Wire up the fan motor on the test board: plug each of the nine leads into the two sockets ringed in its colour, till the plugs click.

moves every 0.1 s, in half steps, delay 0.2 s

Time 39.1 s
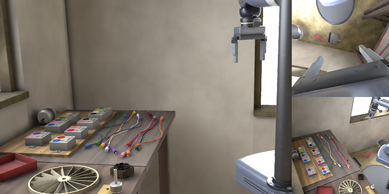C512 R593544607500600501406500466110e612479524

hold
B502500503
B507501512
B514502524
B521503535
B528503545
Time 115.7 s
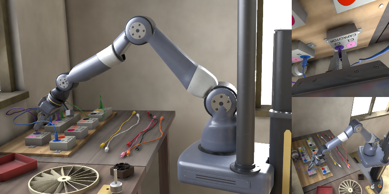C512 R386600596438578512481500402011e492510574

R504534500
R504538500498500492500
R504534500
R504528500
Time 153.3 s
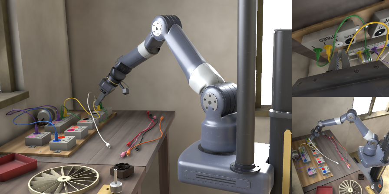C512 R433596677439578512481500402011e516510613

R502500499
R501504497
R499510498
R500514500
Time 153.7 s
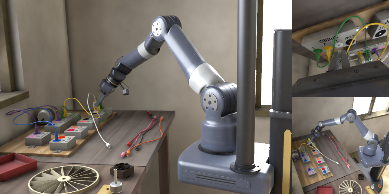C512 R433597677439578512481500402011e516510613

R502518499500502500500
R502520499
R501524497499500498500
R502528499500498496500
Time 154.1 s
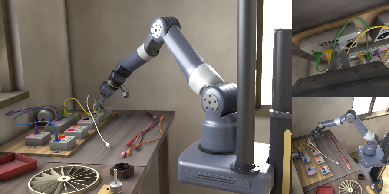C512 R433600677439578513481501402011e515511613

R502532499499500494500
R504530498
R504530498
R502528499
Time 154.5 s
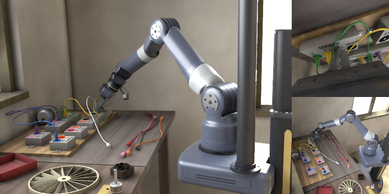C512 R433602677439578513481501402011e514512614

R501516497497500495500
R501504497498500496500
R501498497499500498500
R501494497
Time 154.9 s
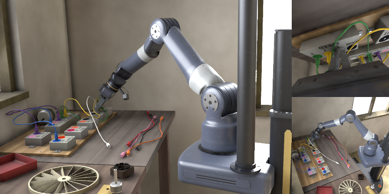C512 R433602677439578512481500402011e515512614

R502496499
R502498499
hold
hold
R502498499500500500514
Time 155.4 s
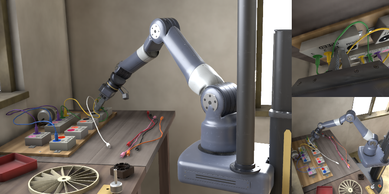C512 R433602677440579512481500402011e515512614

hold
hold
hold
R505496497
R510488497
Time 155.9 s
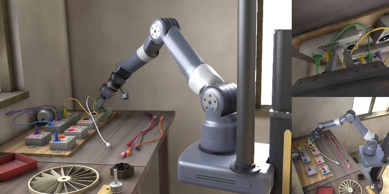C512 R433602677440579512481500402024e515512614

R520474496499502498500
R532458492494504494500
R540448490489508488500
R542444486483512482500
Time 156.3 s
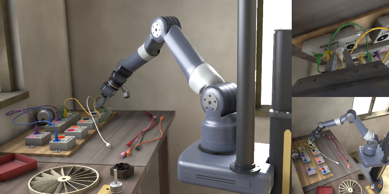C512 R435600676440579512480500402025e516510613

R540448478480516479500
R535458465479516477500
R528472451478516476500
R519482439477518474500
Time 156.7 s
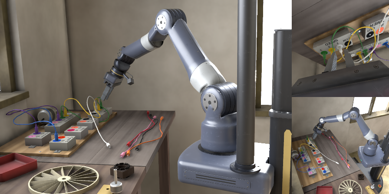C512 R443588673451587507471492405025e521503608

R515492431477518474500
R511498428478516476500
R509502429478516476500
R509504429478518476500
